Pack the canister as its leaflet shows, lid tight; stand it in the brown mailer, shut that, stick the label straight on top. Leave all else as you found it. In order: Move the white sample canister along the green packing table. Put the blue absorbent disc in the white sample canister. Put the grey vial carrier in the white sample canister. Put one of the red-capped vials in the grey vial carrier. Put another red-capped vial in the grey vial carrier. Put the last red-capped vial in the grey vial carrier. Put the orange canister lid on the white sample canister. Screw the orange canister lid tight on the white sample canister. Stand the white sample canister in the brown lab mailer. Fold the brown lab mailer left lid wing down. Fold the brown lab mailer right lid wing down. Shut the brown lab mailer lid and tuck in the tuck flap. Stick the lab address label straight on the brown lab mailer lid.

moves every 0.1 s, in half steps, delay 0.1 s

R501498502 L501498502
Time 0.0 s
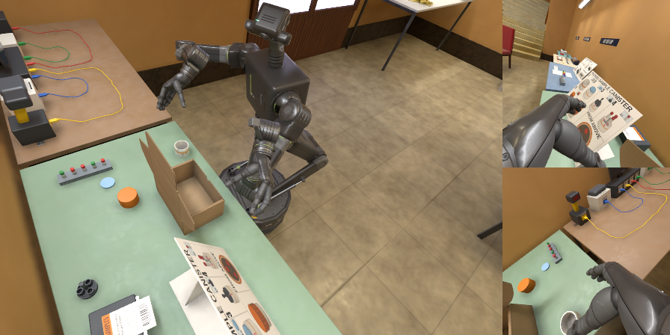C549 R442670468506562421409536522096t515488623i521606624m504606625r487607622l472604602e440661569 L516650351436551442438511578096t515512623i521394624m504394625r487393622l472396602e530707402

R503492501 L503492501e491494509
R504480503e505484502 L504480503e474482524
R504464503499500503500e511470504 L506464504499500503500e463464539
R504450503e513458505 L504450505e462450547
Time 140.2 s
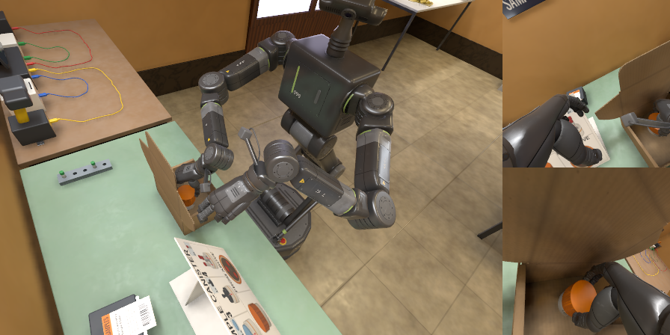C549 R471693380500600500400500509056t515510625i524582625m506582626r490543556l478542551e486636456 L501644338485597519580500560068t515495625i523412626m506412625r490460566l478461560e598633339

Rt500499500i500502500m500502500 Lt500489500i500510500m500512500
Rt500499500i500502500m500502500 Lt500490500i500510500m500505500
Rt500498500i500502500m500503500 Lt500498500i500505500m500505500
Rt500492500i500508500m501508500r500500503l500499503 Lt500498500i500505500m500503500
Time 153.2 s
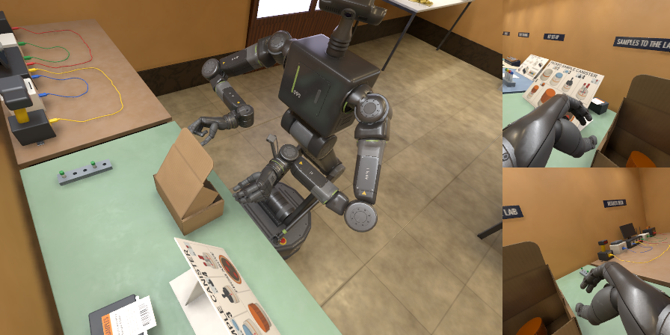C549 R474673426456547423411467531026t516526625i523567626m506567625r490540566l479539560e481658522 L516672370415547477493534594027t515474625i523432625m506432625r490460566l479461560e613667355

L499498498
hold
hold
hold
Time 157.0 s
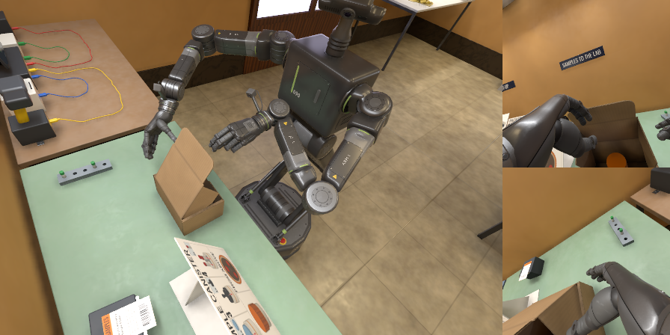C549 R446672409546543423414545474096t515488623i521605624m504606626r487607622l472604602e469626526 L494644393434571476540561569027t515474625i523432625m506432625r490460566l479461560e573651357

R468496446496476469500 L459458530484512485500e448452516
R475498439498476468500 L455460532483514484500e448452520
R485500434499478470500 L456464529484512485500e453458522
R496502435498480472500 L456470525487510486500e459460521
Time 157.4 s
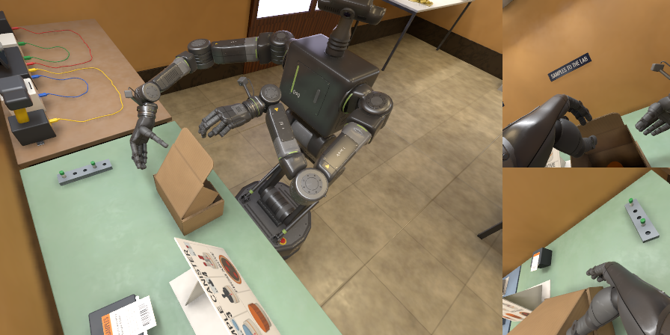C549 R440672399566530431432562461096t515488623i521605624m504606626r487607622l472604602e468633507 L486637399441576473553562558027t515474625i523432625m506432625r490460566l479461560e562642361

R515506438498480472500 L458478520488510488500
R527510445500482476500 L464488513490508489500
R522506467500490487500 L480496505
L496496502497502499500
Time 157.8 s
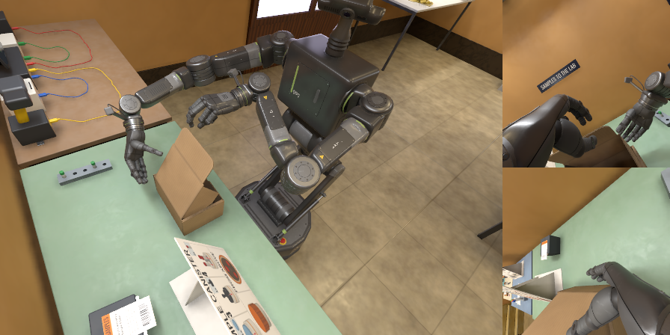C549 R442673387580515442451573451096t515488623i521605624m504606626r487607622l472604602e473635481 L477633403446579470562561549027t515474625i523432625m506432625r490460566l479461560e556636364

hold
hold
hold
hold
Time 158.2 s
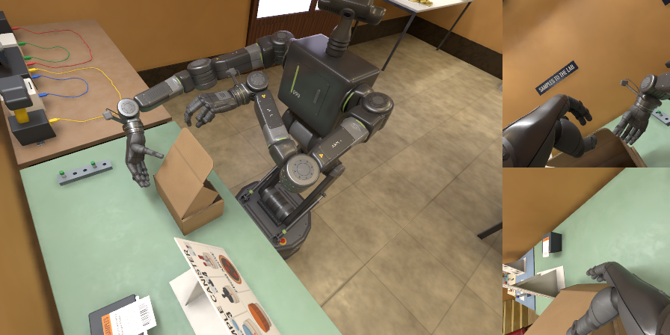C549 R443673385581513443453573451096t515488623i521605624m504606626r487607622l472604602e474635477 L476632404446579470563561548027t515474625i523432625m506432625r490460566l479461560e555635365

hold
L505498497
hold
L504498498
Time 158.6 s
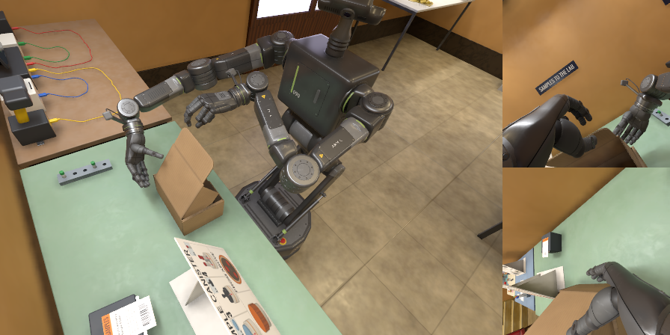C549 R443673385581514443453573451096t515488623i521605624m504606626r487607622l472604602e474635477 L476633403446579470563561548027t515474625i523432625m506432625r490460566l479461560e555635365

hold
hold
R512500501 L494514496499500503500
R522502501 L486528493496502506500
R528504502 L481536491
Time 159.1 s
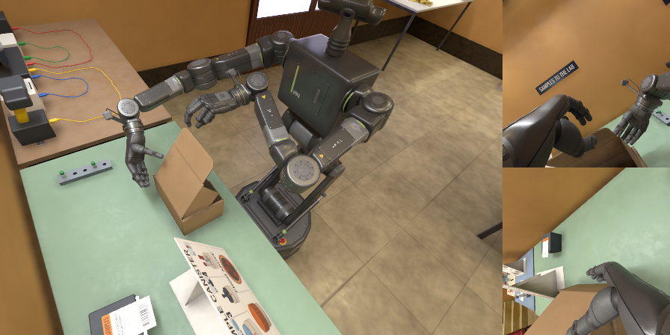C549 R443673385581514443453573451096t515488623i521605624m504606626r487607622l472604602e474635478 L476633403446578470563562548027t515474625i523432625m506432625r490460566l479461560e556636365

R527502501 L482530491
R520502500 L489518492
hold
L502498499
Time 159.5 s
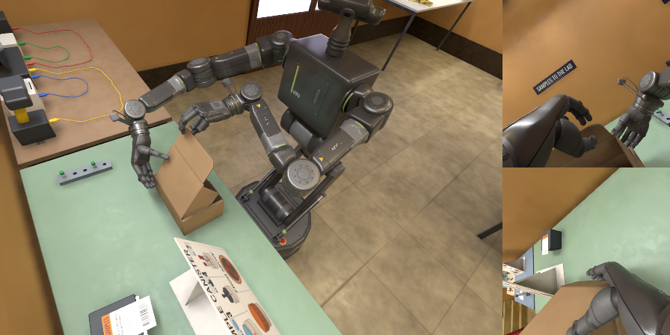C549 R447674385581514443453573451096t515488623i521605624m504606626r487607622l472604602e472638484 L472640401444577469562564546027t515474625i523432625m506432625r490460566l479461560e557639364

R504496500
hold
Rl499501500
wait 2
R504496500 L503496501
hold
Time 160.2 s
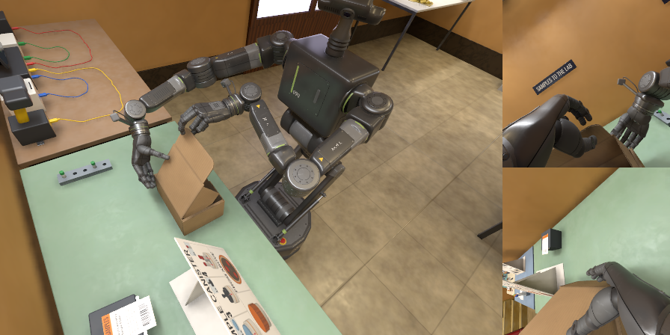C549 R448674385581514443453573451096t515488623i521605624m504606626r487607622l472604603e472638484 L472640401444577469562564546027t515474625i523432625m506432625r490460566l479461560e557639364

L504496500
hold
Rl499502499
hold
Lt500493499i500504500m500504500
Rl501500500
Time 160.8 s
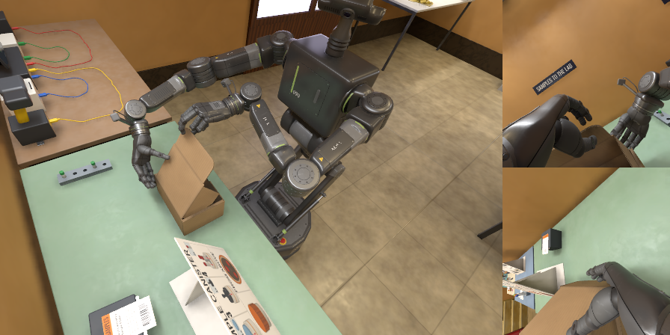C549 R448674385581514443453573451096t515488623i521605624m504606626r487607622l471605602e472638485 L472639401444577469562564546027t515474625i523432625m506432625r490460566l479461560e557639364

Li500504500m500504500
Lt500497500i500504500m500505500
Lt500497500i500504500
Li500504500m500505500
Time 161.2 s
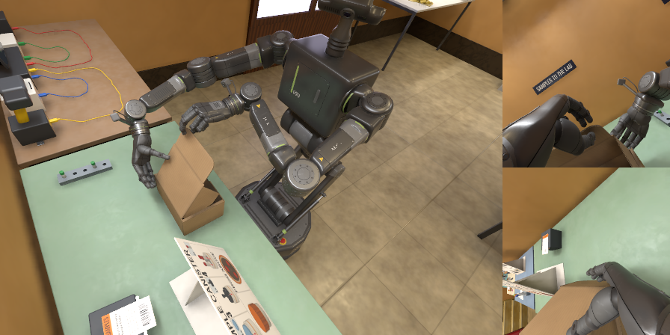C549 R448674385581514443453573451096t515488623i521605624m504606626r487607622l472605602e472638485 L472640401444577469562564546015t515467624i523437625m506437625r490460566l479461560e557639364

Lt500497500i500505500m500505500
Lt499497500i500505500m500505500
Lt499497500i500505500m500505500
Lt500496500i500505500m500505500
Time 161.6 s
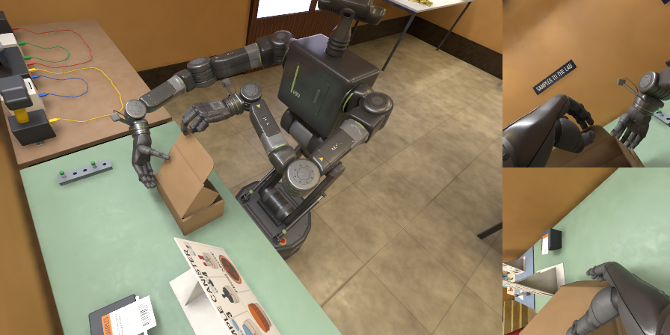C549 R448674385581514443453573451096t515488623i521605624m504606626r487607622l472605602e472638485 L472640401444577469562564546007t515464624i524443625m506443625r490460566l479461560e557639364

Lt500496500i500505500m500505500
Lt500499500i500503500m500501500
Lt500495498i499502499m500502498l500500499
Lt501490496i499504498m500504497r500500497l500500497
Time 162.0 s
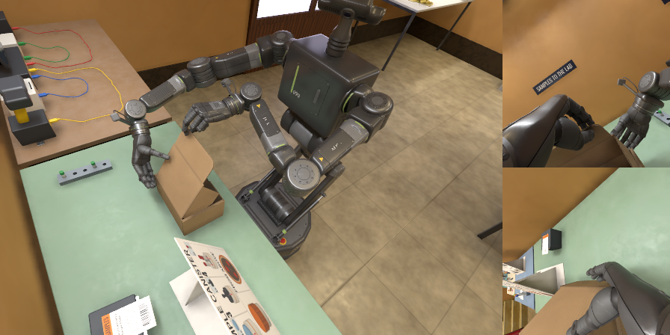C549 R448674385581514443453573451096t515488623i521605624m504606626r487607622l472605602e472638485 L472639401444577469562564546001t515463625i524447626m506447626r490460566l479461560e557639364

Lt502486494i498505497m500506496l501500497
Lt502487495r500500497
L509502505498500505500t501487496i499506498m499507497r500500497l501499497
L517510512493500512500
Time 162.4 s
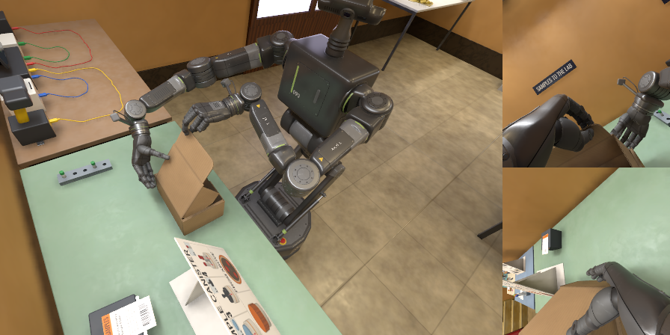C549 R448674385581514443453573451096t515488623i521605624m504606626r487607622l472605602e472638485 L472640401444577469562564546000t515461623i523447625m507447625r490460563l479461557e557639364

L523518516488500517500r500500497e508514498
L526524517484500518500r500500497l500500498e508516498
L522528514484498518500e509518500
L519532511487498519500i498507497r500499497l500500498e510522502
